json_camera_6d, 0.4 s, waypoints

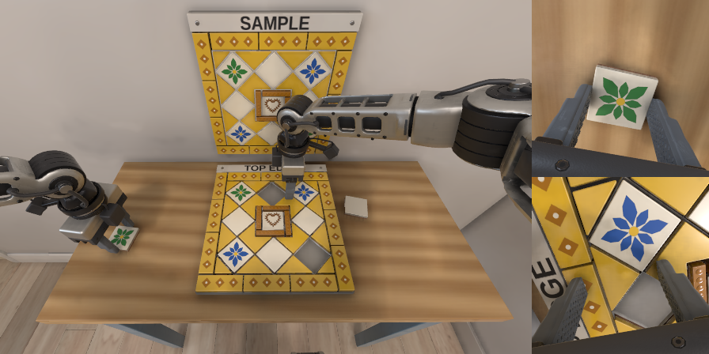R 59 17 607, 0 66 75, 0 75 -66, 67. L -331 132 526, 0 65 76, 14 -75 65, 54. Base. Head -1 49. Camera 502, 0 -66 -75
{"right": {"position": [0.059, 0.017, 0.607], "rotation": [1.000, 0.004, -0.001, -0.003, 0.754, -0.656], "gripper": 0.067}, "left": {"position": [-0.331, 0.132, 0.526], "rotation": [-0.991, -0.102, 0.091, 0.137, -0.750, 0.648], "gripper": 0.054}, "base": [0.000, 0.000, 0.000], "head": [-0.022, 0.854]}

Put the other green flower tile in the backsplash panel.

{"right": {"position": [0.067, 0.007, 0.591], "rotation": [1.000, 0.010, -0.006, -0.012, 0.754, -0.656], "gripper": 0.068}, "left": {"position": [-0.310, 0.115, 0.503], "rotation": [-0.986, -0.126, 0.112, 0.169, -0.745, 0.645], "gripper": 0.044}, "base": [0.000, 0.000, 0.000], "head": [-0.022, 0.852]}
